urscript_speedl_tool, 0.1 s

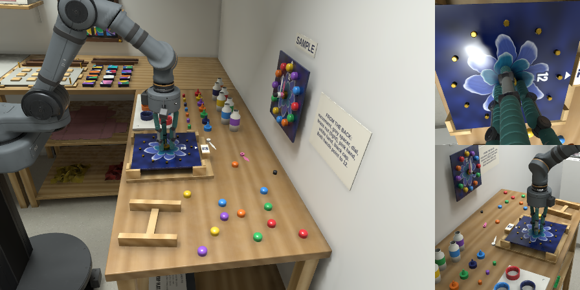R -142 541 866, 0 100 0, 64 0 77, 25. Camera 591, 3 52 85, 100 -6 0

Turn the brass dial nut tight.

speedl(in_tool([0.000, 0.000, 0.000, 0.01, -0.01, 1.05]), a=5)
rq_move(214)
